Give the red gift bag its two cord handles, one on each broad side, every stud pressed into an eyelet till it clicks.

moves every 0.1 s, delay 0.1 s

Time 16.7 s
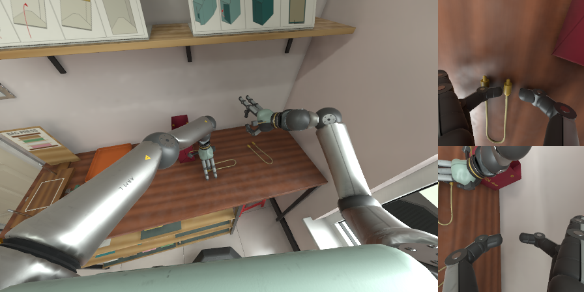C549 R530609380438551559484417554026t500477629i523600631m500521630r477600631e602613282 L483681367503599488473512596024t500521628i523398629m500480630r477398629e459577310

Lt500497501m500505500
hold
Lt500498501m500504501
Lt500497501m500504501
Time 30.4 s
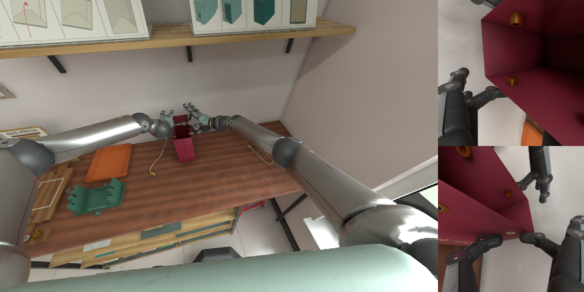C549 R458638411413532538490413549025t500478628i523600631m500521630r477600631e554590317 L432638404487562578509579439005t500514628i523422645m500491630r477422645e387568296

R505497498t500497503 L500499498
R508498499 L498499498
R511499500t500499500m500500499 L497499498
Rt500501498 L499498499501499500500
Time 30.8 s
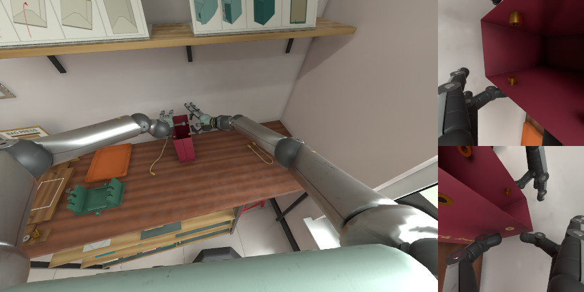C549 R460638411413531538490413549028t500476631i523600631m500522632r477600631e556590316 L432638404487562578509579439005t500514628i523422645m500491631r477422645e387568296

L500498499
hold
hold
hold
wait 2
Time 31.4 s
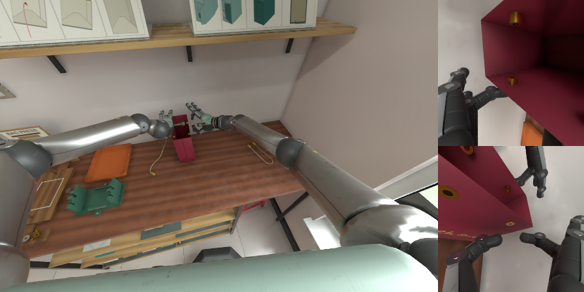C549 R461638411413531538490413549027t500477629i523600631m500522631r477600631e557590316 L431638404487561578510579440005t500514628i523422645m500491631r477422645e386568295

hold
R508498498 Lt500492495m500514491
R516497498 Lt500501500m500501500
R525497491495499499500 Lm500500501
R527496481489498498500e531492502 L502498498m500499500
R521494468487498497500e537494500 L501496495t500500499
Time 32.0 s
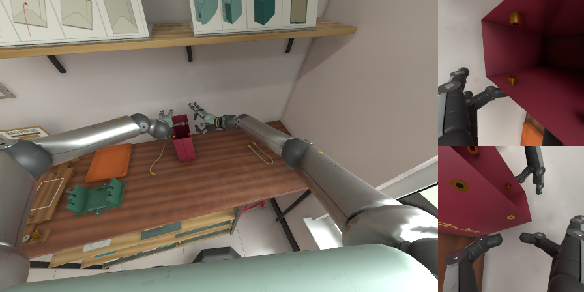C549 R467637410413533536490415551027t500477629i523600631m500522631r477600631e563590316 L431638404487561578510579440008t500515628i523422645m500490631r477422645e387568295

R510495458486498497500e534498495 L499493491t500501500m500499499
R498499460486498497500 L490490485t500505500i500498499m500495499r500498499
R490501470487498496500 L479488479499501500500t500509501i500487493m500490499r500487493
R486502483492498497500 L470488474494504503500i500484490m500490500r500484490e478486481
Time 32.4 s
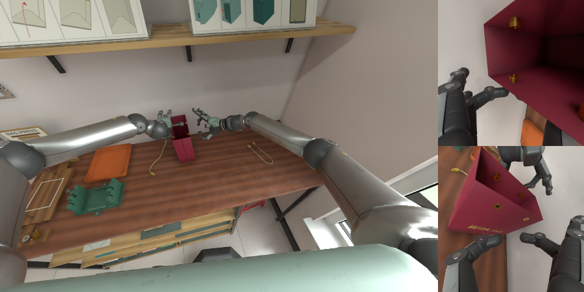C549 R471637395414543527485428567027t500477629i523600631m500522631r477600631e577589314 L429635400487561578510579440010t500516628i523421645m500489631r477421645e382567293

R488502492 L466487469489508505500t500505500i500483489r500483489e476481478
R495502497 L467485464486510506500t500501500i500488491r500488491e475479476
L469483460485511506500i500491493r500491493e478479475
L471484458486511505500i500494495r500494495e480483473
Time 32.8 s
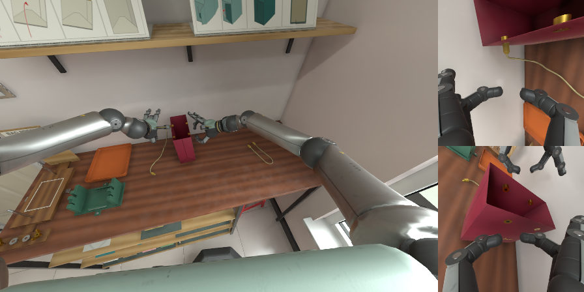C549 R467638390415547522482433572027t500477629i523600631m500522631r477600631e576588315 L416631388490570571499571429027t500523628i523404634m500479631r477404634e372560282

L472487457486511505500e482484474
L475493454486511505500
L482500453486512504500
L492513456486512503500
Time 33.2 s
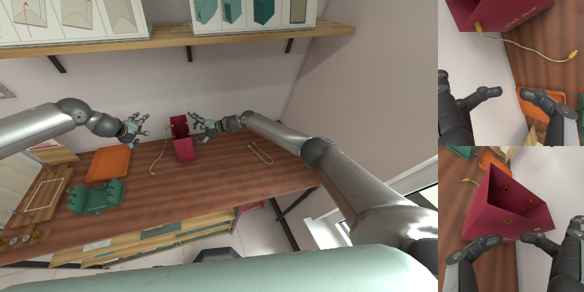C549 R467638391414547522482433572027t500477629i523600631m500522631r477600631e576588315 L404626369495582557481555419027t500523629i523398630m500479631r477398630e363553270

L500525462486512503500
L505534473486513503500
L506538484487513503500
L506538494487513502500
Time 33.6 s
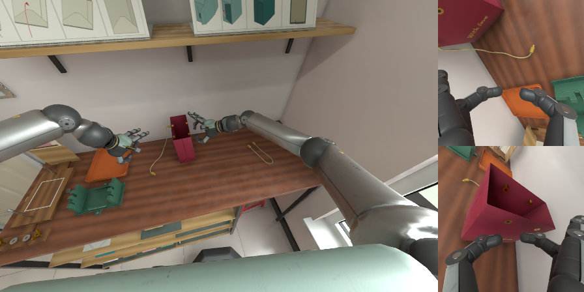C549 R467638391415547522482433572027t500477629i523600631m500522631r477600631e576588316 L402636353500592540463537415027t500523629i523398630m500479631r477398630e361554266

L505536499487513502500e516507529
L505536501487513501500e520507533
L505534503488513501500
L505534504488513501500
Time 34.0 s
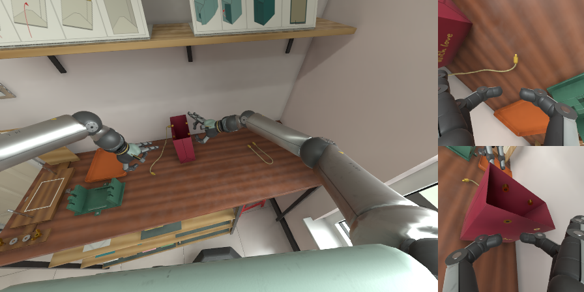C549 R467638391415547522482433572027t500477629i523600631m500522631r477600631e576588315 L404653352503598521446519418027t500523629i523398630m500479631r477398630e367558276

L504532503489512500500
L504525503494507500500
L503517501
L501507499
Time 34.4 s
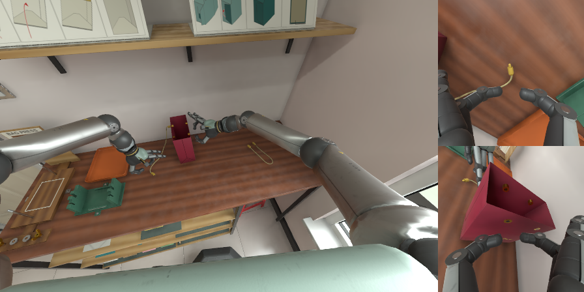C550 R467638391415547522482433572027t500477629i523600631m500522631r477600631e575589315 L405667353505600505433507426027t500523629i523398630m500479631r477398630e376564287

L501501498500500500500
hold
hold
hold
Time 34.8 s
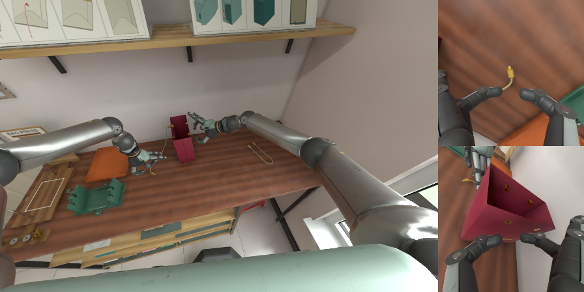C549 R467638391415547522482433572027t500477629i523600631m500522631r477600631e576589315 L406669353505600505433507426027t500523629i523398630m500479631r477398630e377565288

hold
hold
R501499499
R501499500
hold
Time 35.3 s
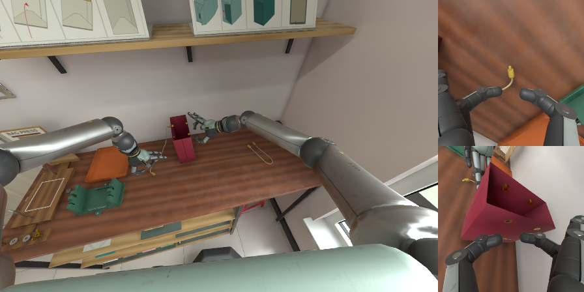C549 R467638391414547522482433572027t500477629i523600631m500522631r477600631e575589315 L406669353505600505433507426027t500523629i523398630m500479631r477398630e377565288

hold
hold
L503508499500493500500
L505517498500486500500
L506524498500484500500
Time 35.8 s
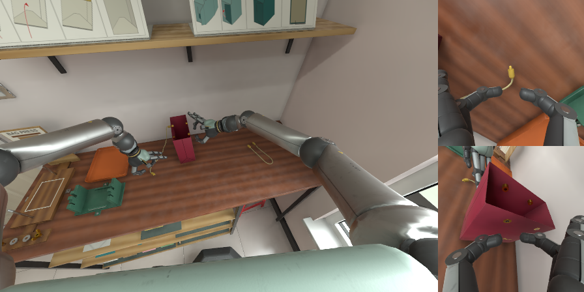C549 R467638391414547522482433572027t500477629i523600631m500522631r477600631e575588315 L406670353505600505436507424027t500523629i523398630m500479631r477398630e377566288

L506526498501484501500
L504521498501490501500
L502514498e507506506
L501506499
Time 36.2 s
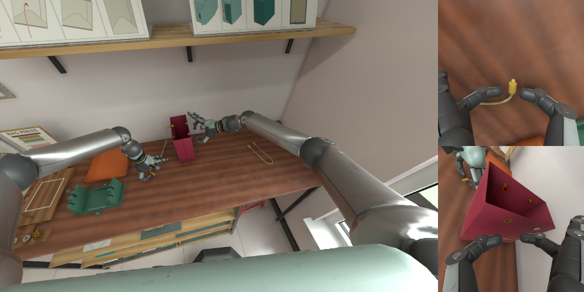C549 R467638391415547522482433572027t500477629i523600631m500522631r477600631e575588315 L408681353503600506453507412027t500523629i523398630m500479631r477398630e380572289

hold
Lt500501502
hold
Lt500500503m500502500
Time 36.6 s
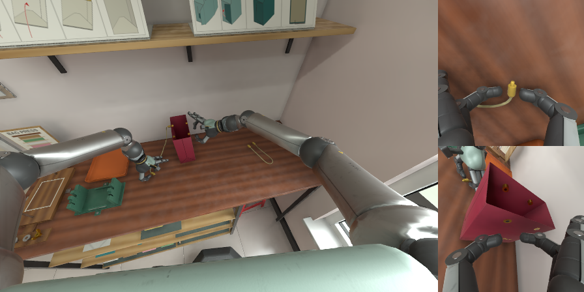C549 R467638391414547522482433572027t500477629i523600631m500522631r477600631e575588316 L408682353503600506453507412026t500522627i523398630m500479631r477398630e381572290

L500502499t500497502m500505500
Lm500505500
Lt500497502m500505500
Lt500497502m500505500
L500502500m500505500
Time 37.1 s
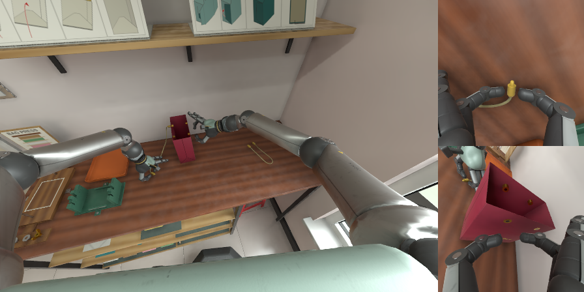C549 R467638391414547522482433572027t500477629i523600631m500522631r477600631e575588316 L407681353502600506453507412019t500520627i523398630m500483631r477398630e380572290

Lm500505500
Lt500497501m500505500
Lm500505500
Lt500497501m500503500
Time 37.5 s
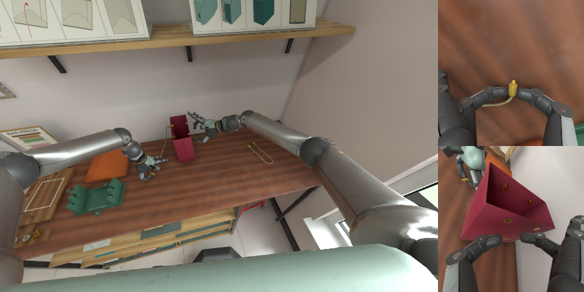C549 R467638391414547522482433572027t500477629i523600631m500522631r477600631e575588316 L407681353503600506453507412011t500517628i523398630m500489631r477398630e380572290

Lt500501500m500503498
Lt500499500i500505504m500505497r500505504
Li500506505r500506505
L501499499t500498500i500506505m500505497r500506505
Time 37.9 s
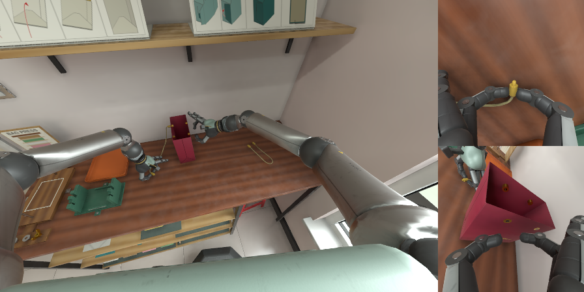C549 R467638391414547522482433572027t500477629i523600631m500522631r477600631e575588316 L407682353503600506453507412009t500517627i523400631m500490630r477400631e380572290

L501496499i500506505m500505498r500506505
L501492498i500507505r500507505
L500488498
L500486498t500496499i500507504m500505498r500507504
